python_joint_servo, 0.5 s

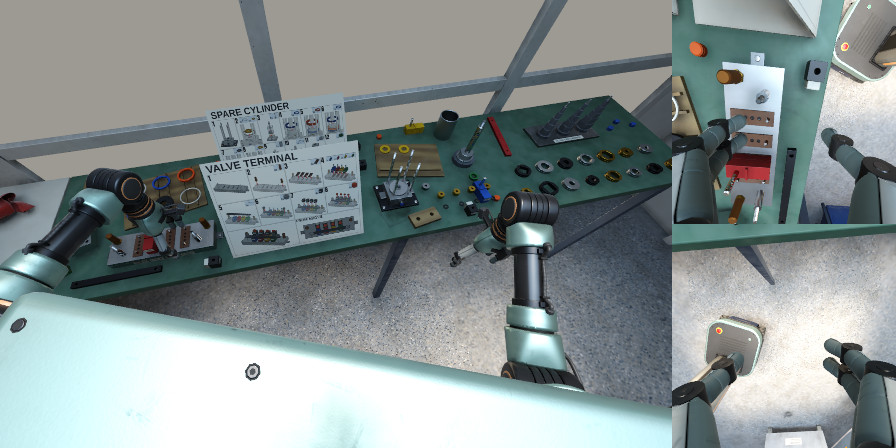R joints 9 12 100 13 -108 71, 458 -300 123, 0 0 -100, 35 -94 0, 88, tips 0 -53 146, 12 52 147, -12 52 147. L joints -8 54 92 55 -83 26, 387 514 111, 0 -1 -100, -91 -42 1, 82, tips 0 50 146, 12 -49 147, -12 -49 147. Torso joints 893. Base. Camera 119 12 788, 50 8 -86, 17 -99 0
right.servo_j([0.153, 0.215, 1.739, 0.223, -1.887, 1.247])
right.gripper.move(0.088)
right.move_thumb(0.000, -0.053, 0.146)
right.move_index(0.012, 0.052, 0.147)
right.move_middle(-0.012, 0.052, 0.147)
left.servo_j([-0.138, 0.947, 1.598, 0.954, -1.450, 0.452])
left.gripper.move(0.082)
left.move_thumb(0.000, 0.050, 0.146)
left.move_index(0.012, -0.049, 0.147)
left.move_middle(-0.012, -0.049, 0.147)
torso.move(0.893)
base.move(0.000, 0.000, 0.000)

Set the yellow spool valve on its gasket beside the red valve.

right.servo_j([0.153, 0.215, 1.740, 0.224, -1.887, 1.247])
right.move_thumb(0.000, -0.054, 0.146)
right.move_index(0.012, 0.051, 0.147)
right.move_middle(-0.012, 0.051, 0.147)
left.servo_j([-0.181, 0.689, 2.001, 0.705, -1.676, 0.643])
left.gripper.move(0.083)
left.move_thumb(0.000, 0.051, 0.146)
